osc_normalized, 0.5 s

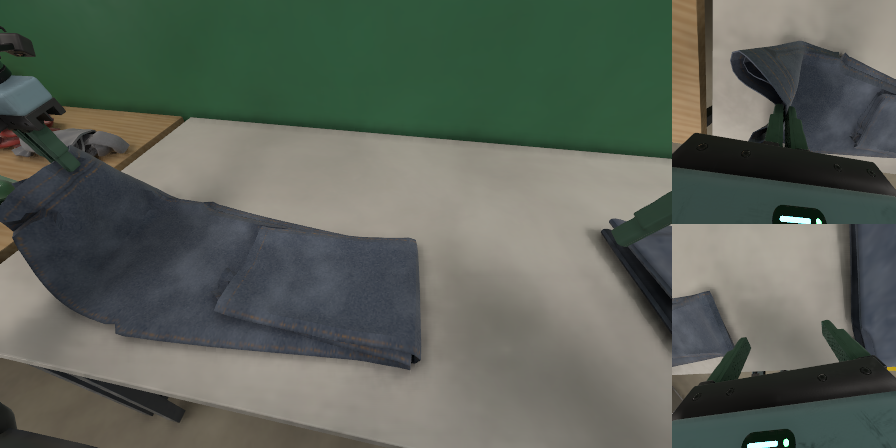R 471 -313 1001, 13 18 -98, -1 -98 -18, 100. L 512 495 991, 13 -2 -99, 0 -100 2, 5. Base. Head 10 45. Camera 221 14 1224, 70 12 -71, 17 -98 0

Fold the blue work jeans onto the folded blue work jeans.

[0.000, 0.000, 0.000, 0.000, 0.000, 0.000, -0.82, 0.003, -0.474, 0.307, 0.095, -0.003, 0.004, 0.92, 0.000, 0.000, 0.000, 0.000, 0.000]
